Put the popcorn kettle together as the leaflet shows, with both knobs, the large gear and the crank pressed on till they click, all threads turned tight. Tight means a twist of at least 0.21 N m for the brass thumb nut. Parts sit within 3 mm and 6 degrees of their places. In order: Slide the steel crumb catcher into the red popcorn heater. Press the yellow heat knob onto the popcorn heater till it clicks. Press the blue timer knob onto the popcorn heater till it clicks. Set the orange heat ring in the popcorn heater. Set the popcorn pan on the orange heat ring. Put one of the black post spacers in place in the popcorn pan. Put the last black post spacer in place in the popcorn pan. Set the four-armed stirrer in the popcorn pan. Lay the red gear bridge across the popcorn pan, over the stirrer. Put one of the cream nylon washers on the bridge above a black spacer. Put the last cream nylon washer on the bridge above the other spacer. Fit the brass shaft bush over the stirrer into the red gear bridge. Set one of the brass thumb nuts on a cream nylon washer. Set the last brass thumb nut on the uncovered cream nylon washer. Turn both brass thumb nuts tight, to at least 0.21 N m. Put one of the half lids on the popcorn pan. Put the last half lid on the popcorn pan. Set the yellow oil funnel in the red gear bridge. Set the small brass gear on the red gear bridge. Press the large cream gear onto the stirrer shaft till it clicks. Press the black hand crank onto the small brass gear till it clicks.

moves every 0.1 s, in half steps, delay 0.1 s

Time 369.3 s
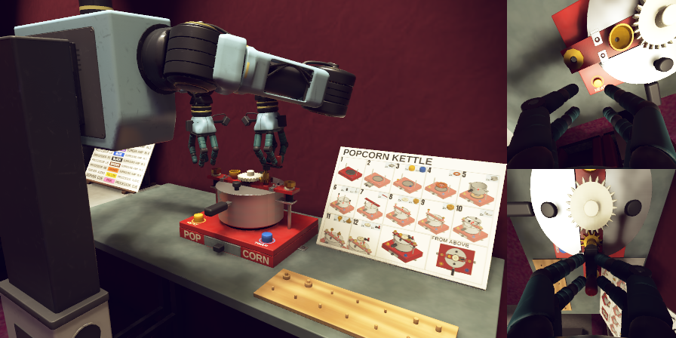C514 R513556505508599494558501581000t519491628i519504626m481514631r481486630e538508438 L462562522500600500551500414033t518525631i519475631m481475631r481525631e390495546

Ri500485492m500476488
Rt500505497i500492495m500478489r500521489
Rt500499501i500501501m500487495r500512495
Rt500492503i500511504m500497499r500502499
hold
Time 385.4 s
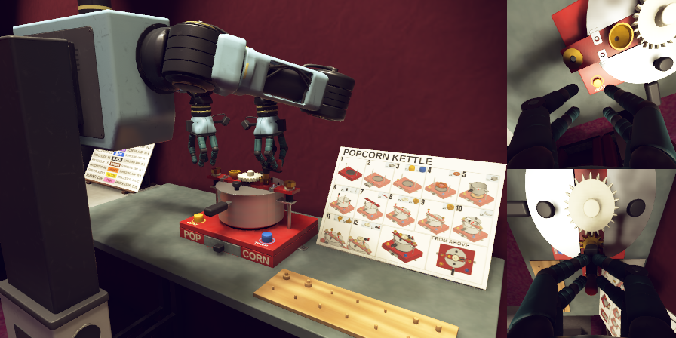C514 R513561505508600495558499581001t519491629i519509630m481513631r481487631e537510437 L462562522500600500551500414033t518525631i519475631m481475631r481525631e391495546

R498526500t500513493i500478487m500473485r500528485
Rt500514493i500477487m500472485
Rr500529484
Rt500516492i500474485m500470483r500531482
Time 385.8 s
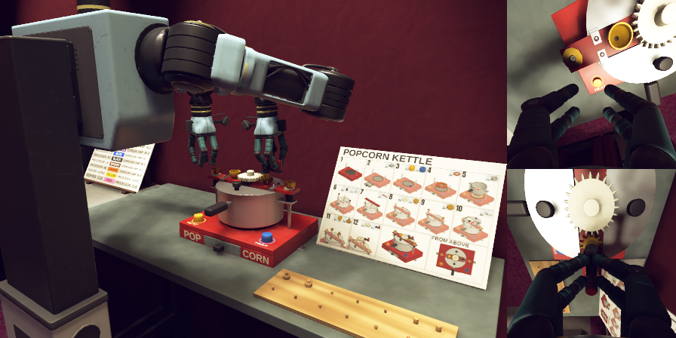C514 R513561505508600495558499581001t518491629i519509629m481513631r481487631e537510437 L462562522500600500551500414033t518525631i519475631m481475631r481525631e391495546

Rt500517491i500473484m500468482r500532481
Rm500468481
hold
R496520499
R496514499
R496508499
R496502499
R496500499i500474484m500469482
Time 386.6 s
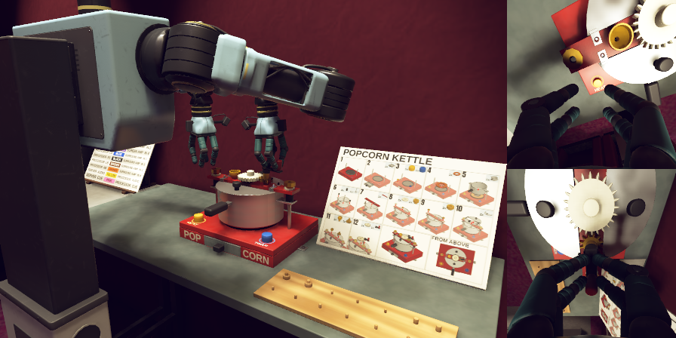C514 R513561505508600494558500581001t519491629i519509629m481513631r481487631e537510437 L463562522500600500551500414033t518525631i519475631m481475631r481525631e391496546

hold
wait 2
Rt500509496i500486493m500483492r500517492
Rt500499500i500499500m500501500r500501500
Rt500498500i500502500m500502500r500498500
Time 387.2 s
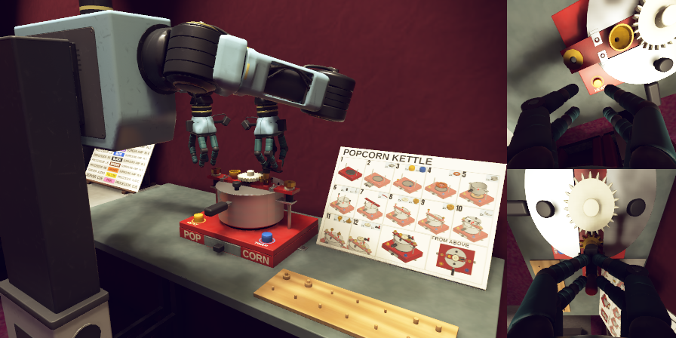C514 R513561505508599494558500581002t519491629i519509629m481515631r481485631e537510437 L463562522500600500551500414033t518525631i519475631m481475631r481525631e390495546

Rt500495500i500505500m500504500r500496500
Rt500489501i500512501m500509500r500491500
Rt500489502i500515502m500509500
Ri500515502m500506500r500494500
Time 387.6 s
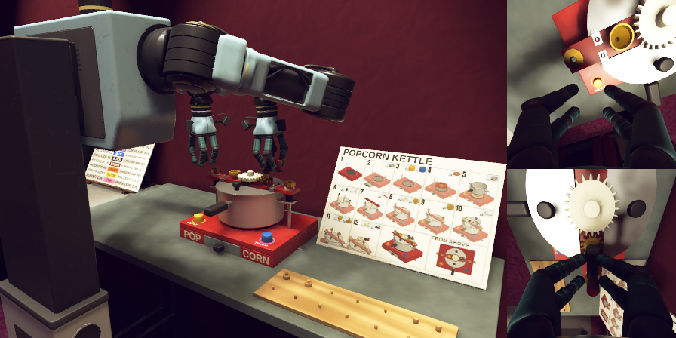C514 R513561505508599494558500581020t519482630i519518630m481522631r481479631e537510437 L462562523500600500552500414033t518525631i519475631m481475631r481525631e390495546

Rt500496501i500507501m500502500r500498500
Rt500498500i500501500
R498494498t500498500m500499500 L494498497
R498476498500498500500 L481492493
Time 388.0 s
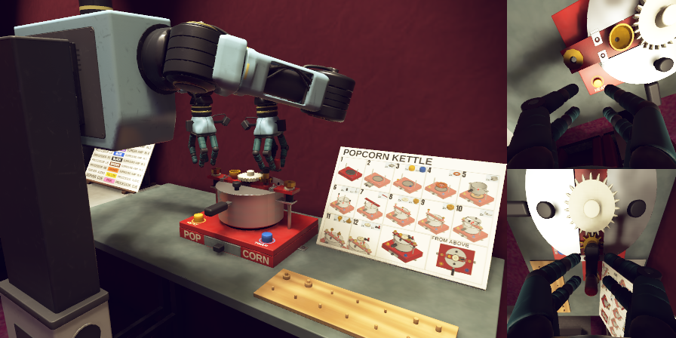C514 R513561505508599494558500581030t519478631i519524631m481524631r481477631e537510437 L462562522500600500551500414033t518525631i519475631m481475631r481525631e390495546

R499458496i500499500 L465482490
R498442489 L446472485
R500440478502500502500 L430464480
R501448460 L423462477
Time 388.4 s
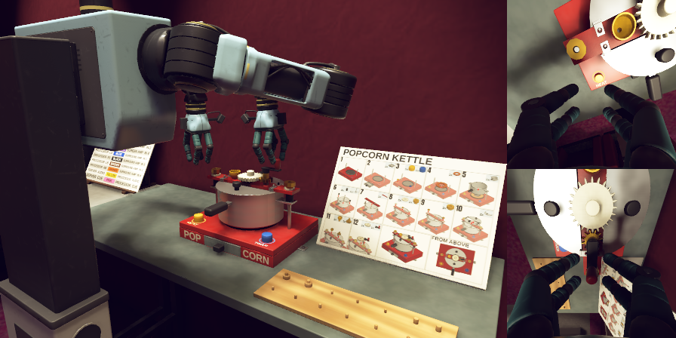C514 R513554504508600495557500582030t519477631i519523631m481523631r481477631e538508436 L456558521500600500551500414033t518525631i519475631m481475631r481525631e384494547

R504464440503500505500 L425462477
R508482414503500505500 L435468479
R510496394503500507500e528490395 L450474484
R512504376503500507500 L467484488
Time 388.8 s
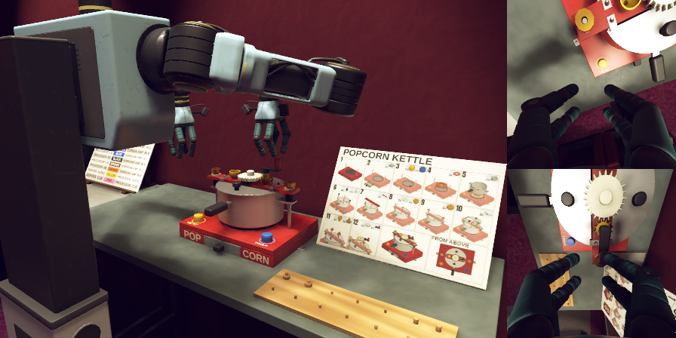C514 R514549493506600497557499582030t519477631i519523631m481523631r481477631e542506426 L446553518501600500551500414033t518525631i519475631m481475631r481525631e375492547

R511508370503500509500
R511510374503500509500 L492496497
R509510384503502509500
R508510404
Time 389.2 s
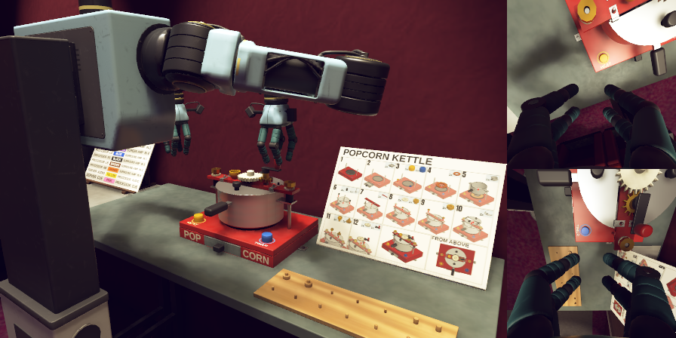C514 R516551475502600500557499582030t519477631i519523631m481523631r481477631e544503404 L444552517500600500551500414033t518525631i519475631m481475631r481525631e373491546

R504508428501500504500
R501504456499500504500
R500502478
hold
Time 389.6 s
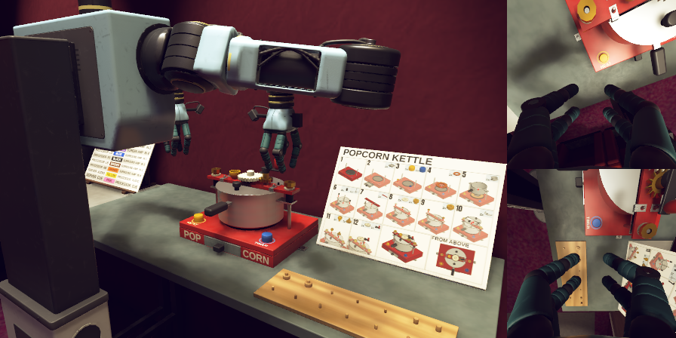C514 R517552466500600500557500582030t519477631i519523631m481523631r481477631e543500393 L444552517500600500551500414033t518525631i519475631m481475631r481525631e373491546

hold
hold
hold
hold
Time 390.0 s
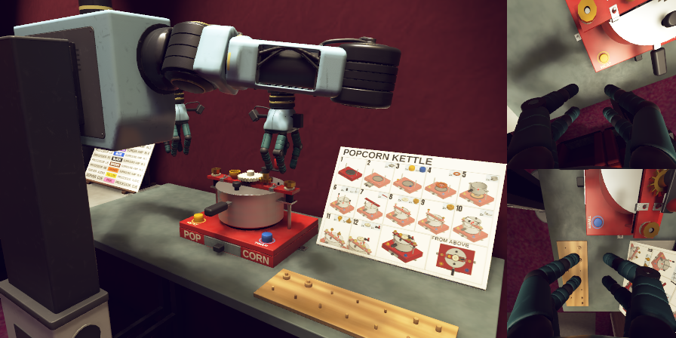C514 R517552465499600500558500582030t519477631i519523631m481523631r481477631e543500393 L444552517500600500551500414033t518525631i519475631m481475631r481525631e373491546

hold
L498500498
hold
hold
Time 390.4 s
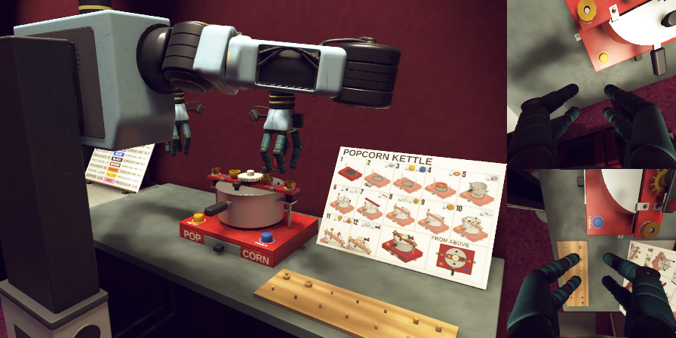C514 R517552465499600500558500582030t519477631i519523631m481523631r481477631e543500393 L444552517500600500551500414033t518525631i519475631m481475631r481525631e373491546

hold
hold
hold
hold
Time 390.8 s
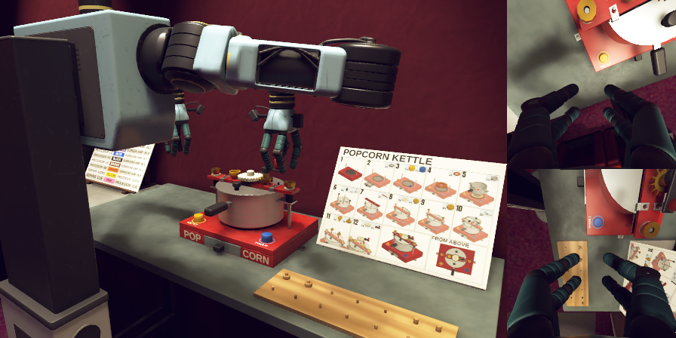C514 R517552465499600500558500582030t519477631i519523631m481523631r481477631e543500393 L444552517500600500551500414033t518525631i519475631m481475631r481525631e373491546

done
